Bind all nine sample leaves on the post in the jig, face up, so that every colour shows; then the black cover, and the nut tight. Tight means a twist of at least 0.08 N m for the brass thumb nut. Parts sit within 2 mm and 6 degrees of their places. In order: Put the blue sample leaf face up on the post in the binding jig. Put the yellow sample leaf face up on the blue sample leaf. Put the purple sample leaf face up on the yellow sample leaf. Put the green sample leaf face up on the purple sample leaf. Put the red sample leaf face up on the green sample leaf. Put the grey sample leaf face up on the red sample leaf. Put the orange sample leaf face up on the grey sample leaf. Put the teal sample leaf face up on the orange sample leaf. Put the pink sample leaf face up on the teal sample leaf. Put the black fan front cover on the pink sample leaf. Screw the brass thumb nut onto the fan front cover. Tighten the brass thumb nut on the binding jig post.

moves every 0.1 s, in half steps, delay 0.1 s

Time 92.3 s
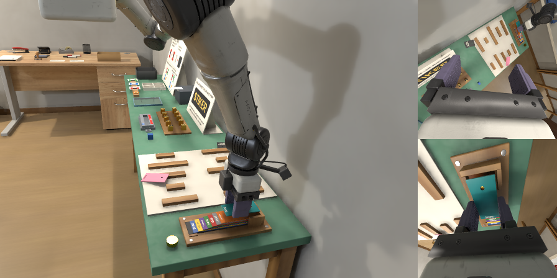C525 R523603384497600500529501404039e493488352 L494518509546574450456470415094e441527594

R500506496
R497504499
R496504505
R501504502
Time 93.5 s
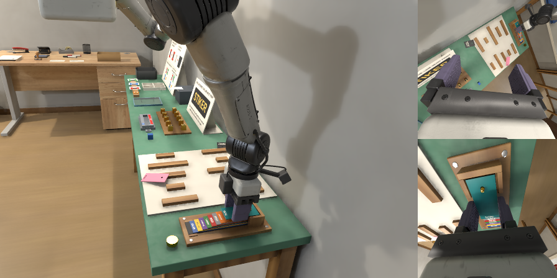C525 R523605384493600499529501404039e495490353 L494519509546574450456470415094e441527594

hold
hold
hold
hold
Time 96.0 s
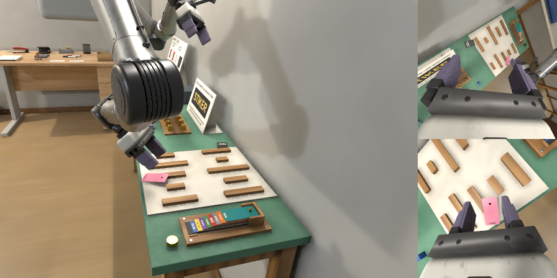C525 R468594425571570492479510403052e476528365 L494519510546574450456470415094e441527594

R496500505
hold
R502500499500500500500
R502504499
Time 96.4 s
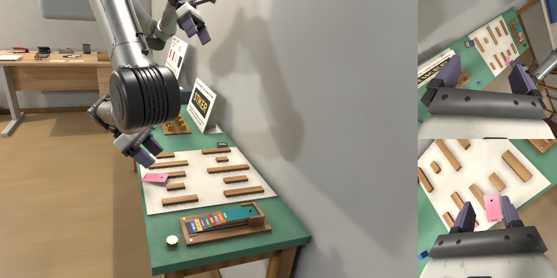C525 R468594425571570491479510403052e475529365 L494519509546574450456470415094e441527594

R502518499
R500534500
R498544501
R498548501
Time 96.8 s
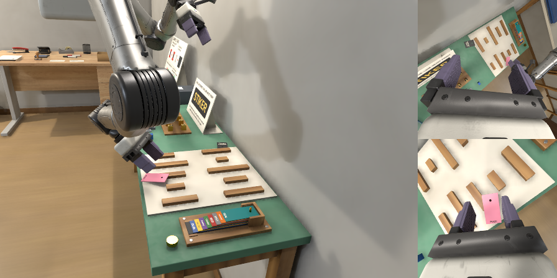C525 R468600425572569491478510403052e474531367 L494519509546574450456470415094e441527594

R497542499
R499530498e501510513
R500518500
R501510502
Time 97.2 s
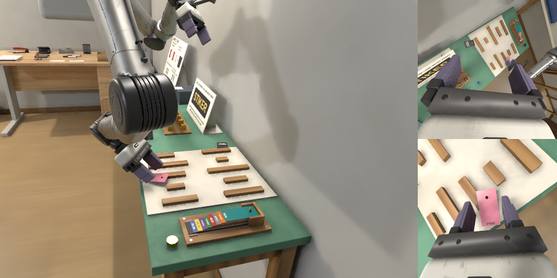C525 R468606425572569492479510403052e474534369 L494519509546574450456470415094e441527594

R500506500
R499504498
hold
hold
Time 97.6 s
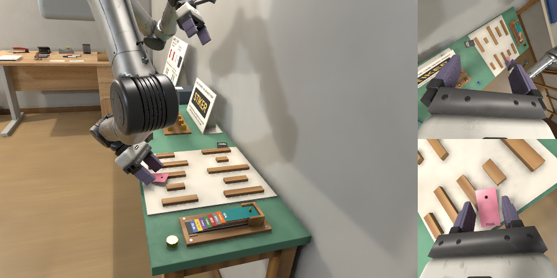C525 R468607425571569491478510403052e474534370 L494518509546574450456470415094e441527594

R500500500500500500480
hold
R500502500
hold
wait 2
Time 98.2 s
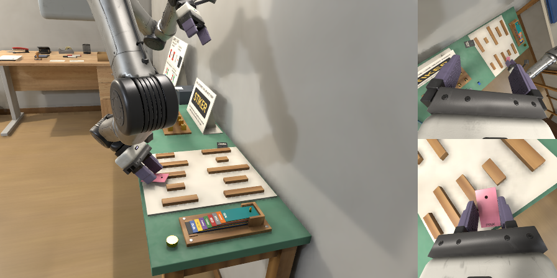C525 R468607425571569491478510403039e474534370 L494519509546574450456470415094e441527594

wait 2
R503480498500498500490
R514462492498496501500
R542458472498490504500
R569466456494484506500
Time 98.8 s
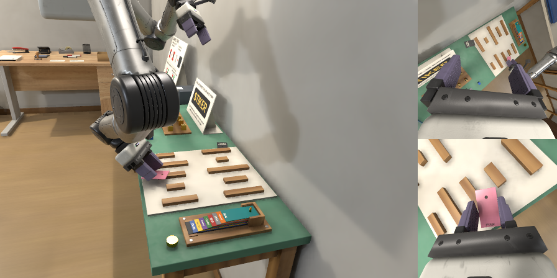C525 R471602423571570493482509402039e476529365 L494519510546574450456470415094e441527594

R585474444492480507500
R590480441494478509500
R590486441496476509500
R592490440496476509500e514408454
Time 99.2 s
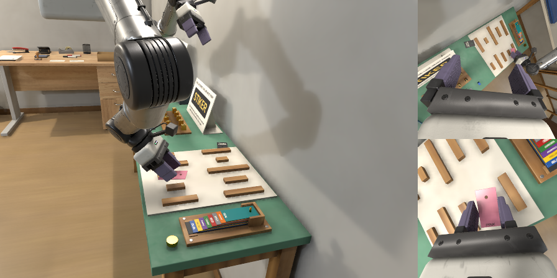C525 R489597411567574501496504400039e481510353 L494518509546574450456470415094e441527595

R592494440495478508500
R592496440494478509500
R590500441495478510500
R590502441497478511500
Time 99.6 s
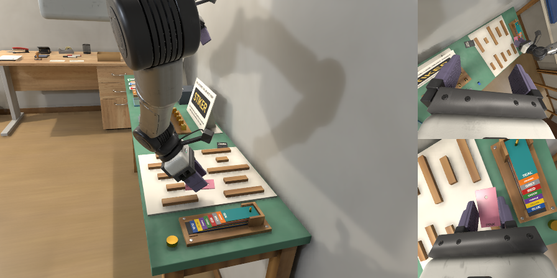C525 R506597400562578507510501401039e482495346 L494519510546574450456470415094e441527595

R589504442499478510500
R585506444498478508500
R566504455497482507500
R545504470499488505500
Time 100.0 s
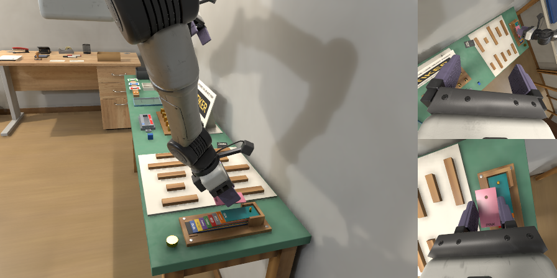C525 R526598387555582516527500404039e482489344 L494519509546574450456470415094e441527594

R521502485499494503500
hold
hold
hold
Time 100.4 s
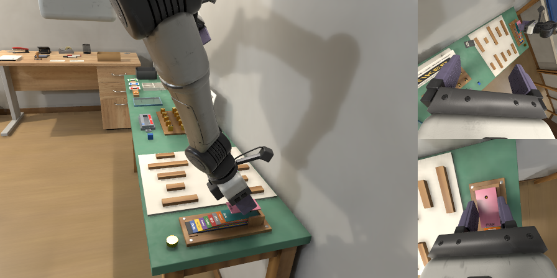C525 R528598385553583517530500404039e482488344 L494519509546574450456470415094e441527594

R500504500498500501500
R498508501497500502500
R498510501
R500510500
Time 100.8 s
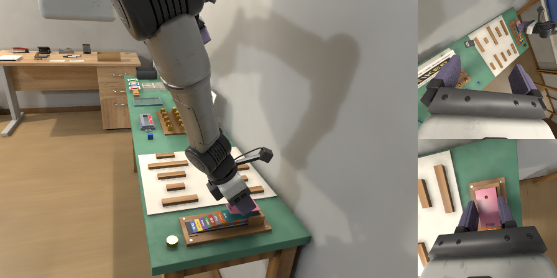C525 R528599385552584516530499405039e483489345 L494518510546574450456470415094e441527594

R501510497
R500506496
R497504499
R498504504
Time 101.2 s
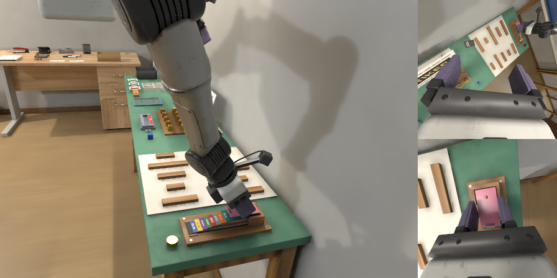C525 R528601385553584516530499404039e483490345 L494518509546574450456470415094e441527594

R502504503
R504502500
R501500497
R496500498
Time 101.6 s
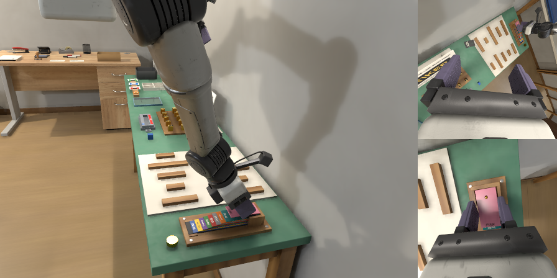C525 R528601385552584516530499404039e484490346 L494518509546574450456470415094e441527594

R497502502
R502504503
R504506502499500503500
R502506499498500504515
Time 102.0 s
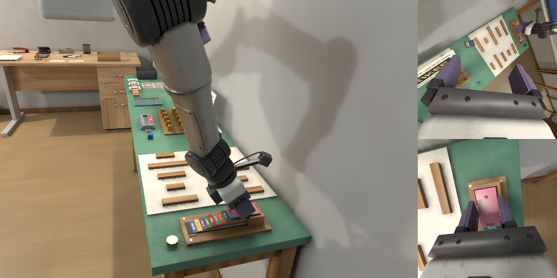C525 R528602385552584515530499405039e484491346 L494518509546574450456470415094e441527594

R499504498499500503513
hold
hold
hold
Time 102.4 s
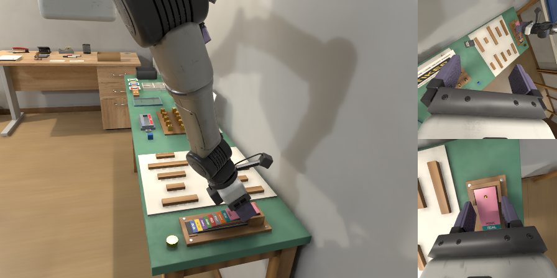C525 R528602385551585515530499405053e484491346 L494519509546574450456470415094e441527594

hold
hold
hold
hold
R500500500500500500480
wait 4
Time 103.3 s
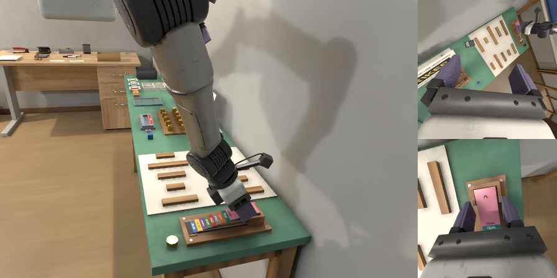C525 R528602385551585515530499405044e484491346 L494518509546574450456470415094e441527594

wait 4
R500500500500500500490
hold
hold
hold
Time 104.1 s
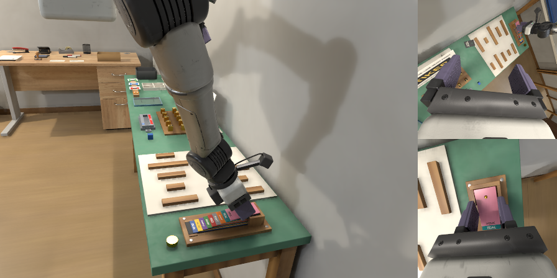C525 R528602385551585515530499405039e484491346 L494518509546574450456470415094e441527594

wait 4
R500492500
R500486500
R500484500
R501486502499500503500
R500492500496500509500
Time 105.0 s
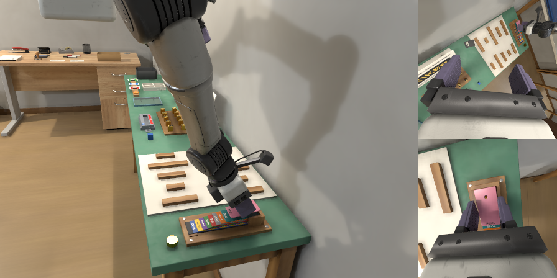C525 R528600385551585515530499404039e484488345 L494518509546574450456470415094e441527594

R502494499495502515500
R502496499498502515500
R502496499498500513500
hold
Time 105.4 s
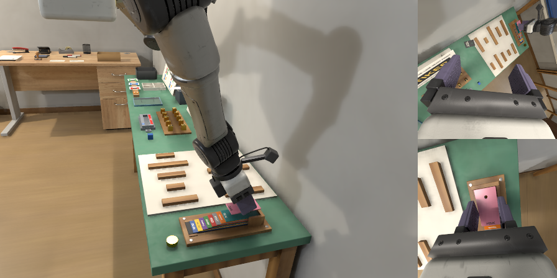C525 R528598385543589513529500404039e487485346 L494518510546574450456470415094e441527594

hold
hold
R498506501
R499512503
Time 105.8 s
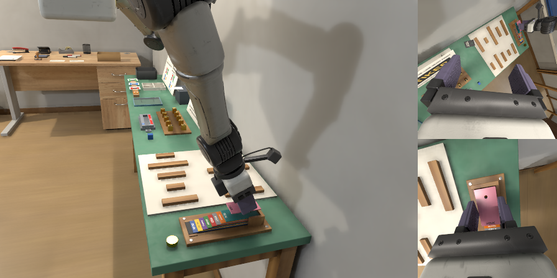C525 R528599385541590512529500404039e487485346 L494518509546574450456470415094e441527594

R499514503
R501510502
R498508497
R497506495
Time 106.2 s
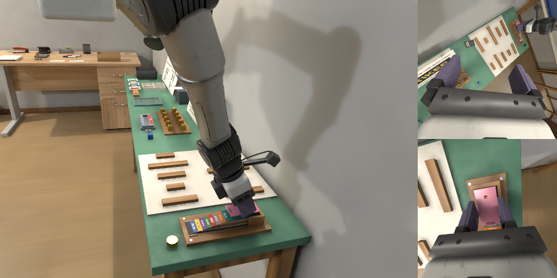C525 R528601385541590512529500404039e488487347 L494518509546574450456470415094e441527594

R497506499
R498504504
R502502503
R506500499
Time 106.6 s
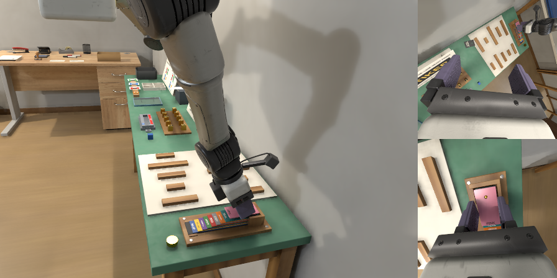C525 R528602385541590512529500404039e488488348 L494519509546574450456470415094e441527594

R503500498
R496502500
R497502502
R501502502
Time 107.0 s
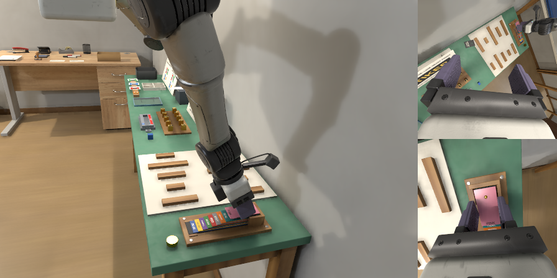C525 R528602385541590512529500404039e488488348 L494519509546574450456470415094e441527594

R503504501499500503500
R502508499498500504514
R500506500498500504513
hold
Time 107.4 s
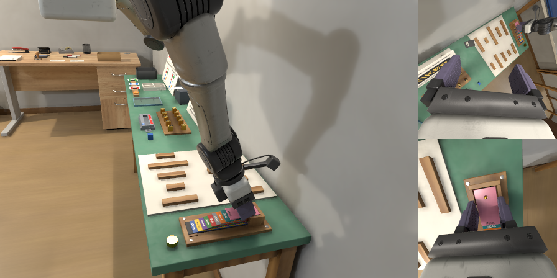C525 R528603385540591511529499404039e489488349 L494519510546574450456470415094e441527594

hold
hold
hold
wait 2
R499484510503506501500e490496492
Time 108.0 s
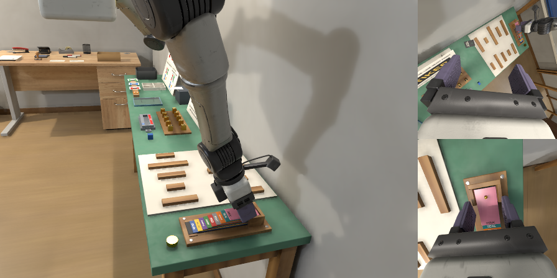C525 R528603385539591511529499404052e489488349 L494518509546574450456470415094e441527594

R498470524505512504500e488490488
R495470557512524509500
R495480589517538513500
R493488609519546516500
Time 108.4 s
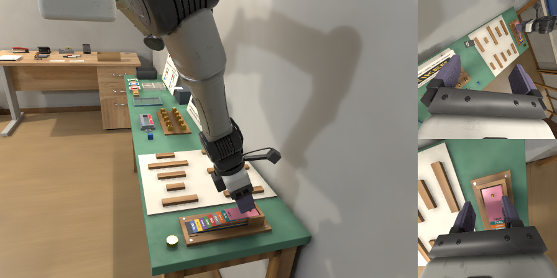C525 R527598396536592512512508401052e490488349 L494519509546574450456470415094e441527594

R491492613520548518500
R492494610520548518500
R491494613519550519500
R492494615519550519500
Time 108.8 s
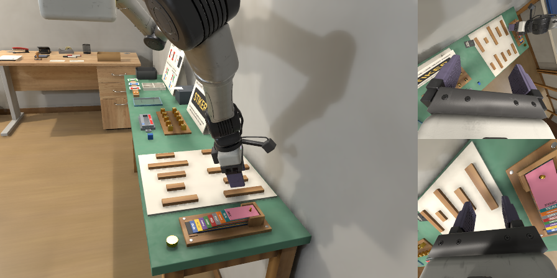C525 R526596416530595514481520404052e497494358 L494519509546574450456470415094e441527594

R491496613517550520500
R492498610516550518500
R493498612514550520500e534540568
R491500613514550520500e533540574
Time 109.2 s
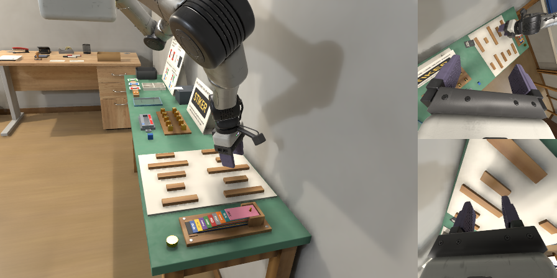C525 R524596439522596515445525421052e504503370 L494518509546574450456470415094e441527594

R493500612511550519500
R492504610510552520500
R490504611510552520500
R491506613510552520500
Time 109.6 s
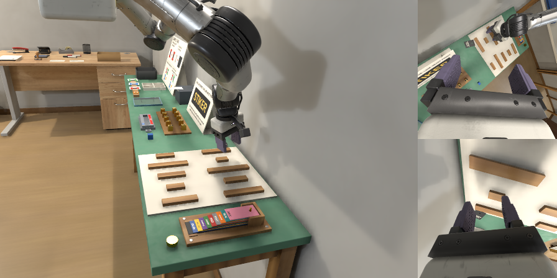C525 R522596463514598517417520448052e509512386 L494519509546574450456470415094e441527594

R491506613510550520500
R492506607508550521500
R493506600505546520500e502534585
R495506580504538514500e501526572
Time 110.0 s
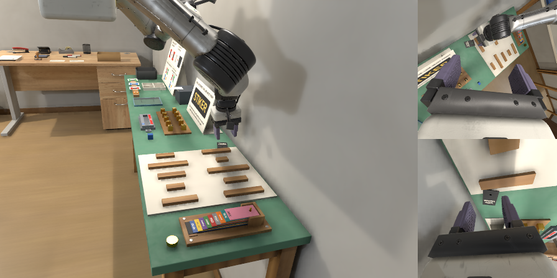C525 R521597485506598519402509483052e510521404 L494519509546574450456470415094e441527594

R496504559503526510500
R498502527501514506500
hold
R502500499
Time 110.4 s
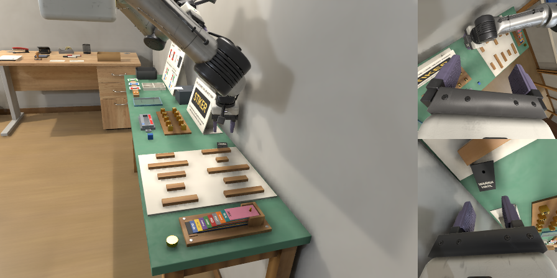C525 R520598496502598519400502499052e509524411 L494518510546574450456470415094e441527594

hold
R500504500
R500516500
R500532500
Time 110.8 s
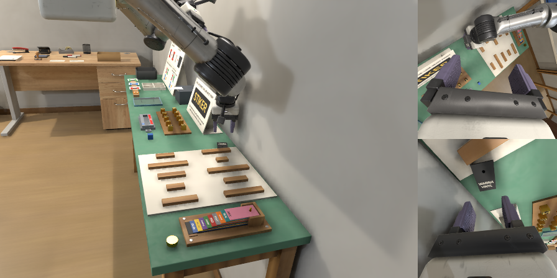C525 R520599496502598520400502499052e509524411 L494518509546574450456470415094e441527594

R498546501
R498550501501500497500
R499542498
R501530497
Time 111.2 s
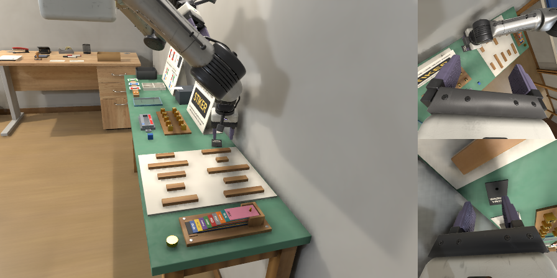C525 R520608496503598520400503499052e506528414 L494519510546574450456470415094e441527594

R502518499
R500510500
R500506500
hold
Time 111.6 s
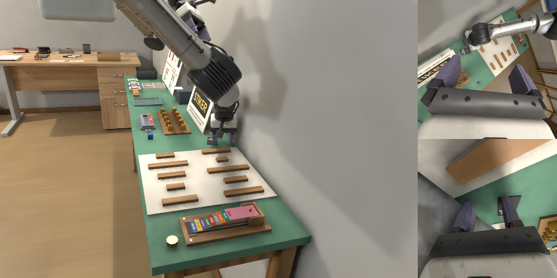C525 R520611496503598520400503499052e505529415 L494518510546574450456470415094e441527594

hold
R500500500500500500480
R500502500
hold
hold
